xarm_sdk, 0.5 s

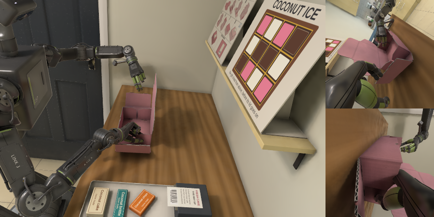R 515 -41 45, 84 8 -53, -3 99 11, 0, tips 16 41 124, 23 53 125, 6 52 126, -10 43 56, -22 42 51. L 520 325 136, 42 -19 -89, 2 98 -20, 51, tips 15 -14 125, 24 -80 125, 7 -79 125, -10 -41 66, -21 -39 60. Base. Camera 445 -849 706, 16 84 -51, 99 -13 10
right.set_servo_cartesian([515.3, -41.5, 45.3, 168.7, 57.1, 172.2])
right.set_gripper_position(0)
right.move_thumb(15.5, 40.8, 123.7)
right.move_index(23.3, 53.2, 124.9)
right.move_middle(6.5, 52.5, 126.1)
right.move_ring(-10.0, 43.2, 56.1)
right.move_little(-22.0, 41.5, 50.7)
left.set_servo_cartesian([519.7, 324.5, 135.5, -167.4, 24.3, -175.8])
left.set_gripper_position(451)
left.move_thumb(14.9, -13.7, 124.6)
left.move_index(23.9, -79.9, 125.3)
left.move_middle(6.9, -79.3, 125.1)
left.move_ring(-9.8, -40.6, 65.7)
left.move_little(-21.5, -38.8, 59.6)
base.move(0.0, 0.0, 0.0)

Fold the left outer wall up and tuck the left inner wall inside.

right.set_servo_cartesian([516.8, -43.5, 39.6, 169.2, 57.9, 172.4])
right.set_gripper_position(4)
right.move_thumb(23.5, 67.8, 110.7)
right.move_index(22.3, 45.2, 120.9)
right.move_middle(4.5, 31.5, 111.1)
right.move_ring(-10.1, 43.5, 56.0)
right.move_little(-21.4, 41.7, 51.4)
left.set_servo_cartesian([521.7, 300.7, 73.4, -151.1, 21.0, -170.5])
left.set_gripper_position(452)
left.move_thumb(15.0, -13.8, 124.6)
left.move_ring(-9.9, -40.6, 64.9)
left.move_little(-21.3, -38.8, 59.6)
base.move(0.1, 0.0, 0.0)
